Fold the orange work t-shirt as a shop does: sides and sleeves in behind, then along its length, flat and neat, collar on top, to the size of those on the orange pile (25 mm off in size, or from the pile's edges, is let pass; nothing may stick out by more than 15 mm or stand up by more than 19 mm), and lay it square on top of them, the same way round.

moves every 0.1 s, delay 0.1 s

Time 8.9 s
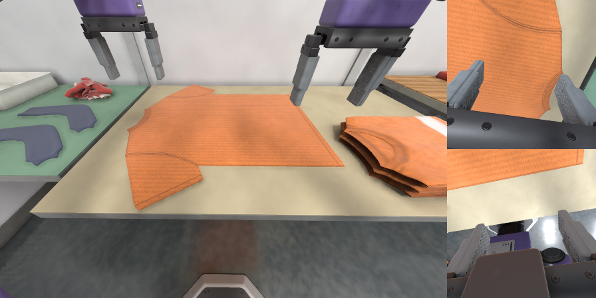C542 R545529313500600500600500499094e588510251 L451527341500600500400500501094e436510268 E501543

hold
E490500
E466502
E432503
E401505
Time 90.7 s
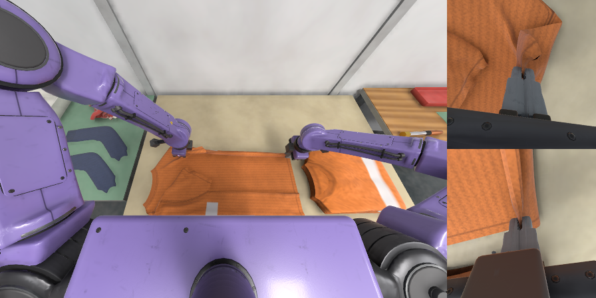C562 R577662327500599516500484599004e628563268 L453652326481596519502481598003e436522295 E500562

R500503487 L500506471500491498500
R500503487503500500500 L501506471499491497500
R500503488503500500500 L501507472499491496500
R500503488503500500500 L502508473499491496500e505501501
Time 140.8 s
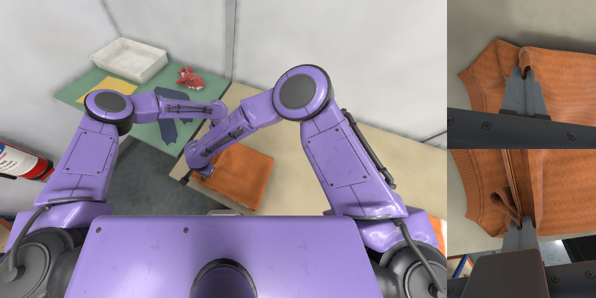C562 R478664305500600500589500455004e537550305 L500665349512599494588486455004e431569313 E500562

L500499500
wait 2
R498502501500500501500 L499501500
R497503501e503507503 L498503501
R495504502501500502500e504510504 L496505502
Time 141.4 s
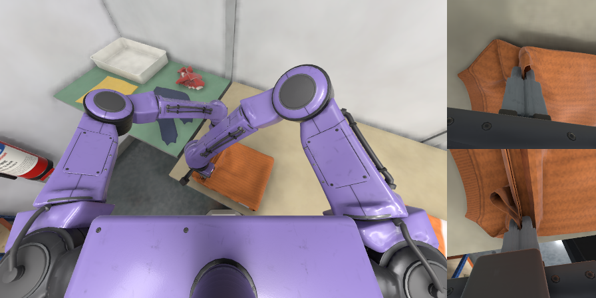C562 R478665305500600500589500455004e537550306 L500665349512599494588486455004e431569313 E500562

R494505502501500503500e506512505 L495506502
R493506502502500504500 L494506503
R493506502502500504500 L494506502
R494505502502500503500 L495505502
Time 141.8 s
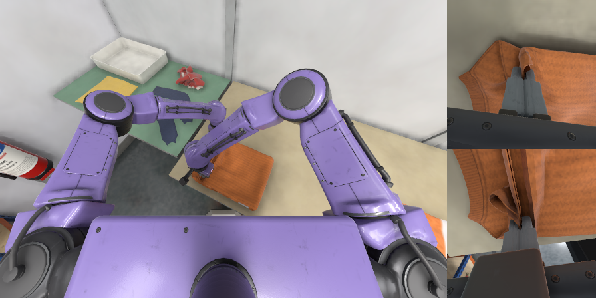C562 R476666306497600502589504455004e538553307 L498666350512599494589486456004e430570313 E500562

R495504502501500503500 L496504501
R497503501 L497503501
hold
hold
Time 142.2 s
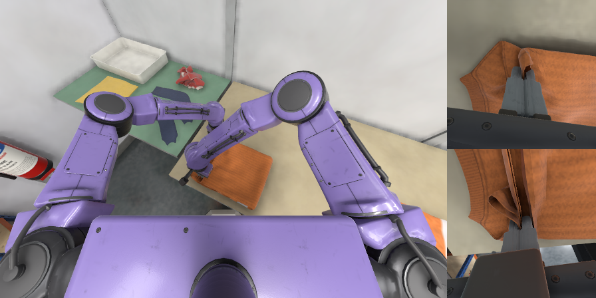C562 R475667307494600503589507455004e538554307 L497667350512599494588486455004e430571313 E500562

hold
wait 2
R498500501501500502514 L498501501500500500514
R496500502502500504519 L497502502500500500519
R494500502503500505500 L494502503
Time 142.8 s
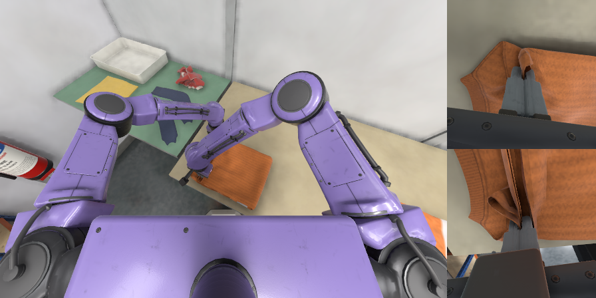C562 R474668307493600503589508455023e538554307 L496668350512599494588486455019e430571313 E500562

R493501503503500505509 L493502504500500501509
R491501504503500506500e501502501 L491501504
R490501505503500506508e504506503 L490501505501500502508
R489501506503500506500e504507503 L489501505
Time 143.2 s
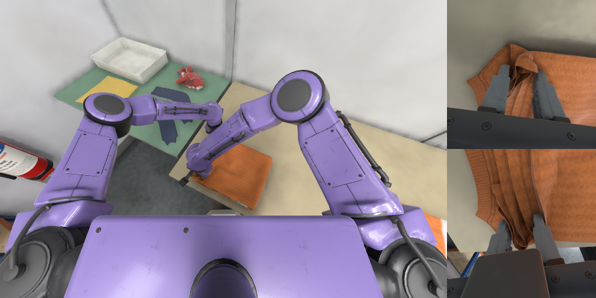C562 R472668308487599507588515456040e538554307 L494668352512599494589487455040e429571313 E500562

R488501506503500506500 L488501506501500502500
R486501506503500506500e500506501 L487501506501500502500
R486501507503500506500e501508502 L486501507
R485500507503500506500e503510503 L485500507501500502500
